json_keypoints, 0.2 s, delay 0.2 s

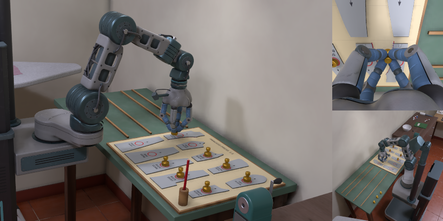R 477 -143 57, -1 1 -100, 71 70 0, 11, tips 0 -14 157, 15 0 157, 0 16 157, -15 0 157. Base. Camera -473 -1566 770, 50 79 -35, 86 -51 7
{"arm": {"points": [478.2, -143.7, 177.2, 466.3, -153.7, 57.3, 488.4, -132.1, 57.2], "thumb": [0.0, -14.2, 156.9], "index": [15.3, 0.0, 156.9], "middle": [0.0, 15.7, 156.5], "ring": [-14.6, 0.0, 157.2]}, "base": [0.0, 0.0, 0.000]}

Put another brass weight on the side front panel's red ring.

{"arm": {"points": [516.6, -201.3, 166.7, 509.5, -208.2, 46.7, 523.8, -194.2, 46.8], "thumb": [0.0, -6.6, 153.1], "index": [3.3, 0.0, 150.8], "middle": [0.0, 3.8, 149.9], "ring": [-1.6, 0.0, 150.2]}}
